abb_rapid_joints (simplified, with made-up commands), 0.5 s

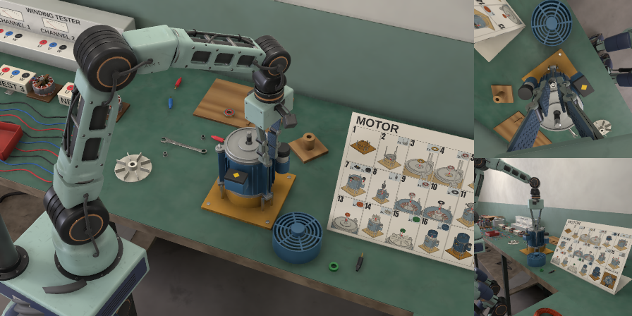R joints 28 14 -4 102 1 64 72, 417 -234 208, 0 0 -100, -97 24 0, 16. Torso joints 296. Camera -557 -752 1358, 58 36 -73, 51 -86 -2
MoveAbsJ [28.2,14.4,-3.6,101.5,1.0,64.0,71.6], v10, fine, tool0;
g_MoveTo 16.0;
Set_torso [295.9];

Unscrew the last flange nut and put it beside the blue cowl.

MoveAbsJ [25.0,14.5,-7.3,101.5,2.0,64.1,118.6], v30, fine, tool0;
g_MoveTo 0.1;
Set_torso [294.9];
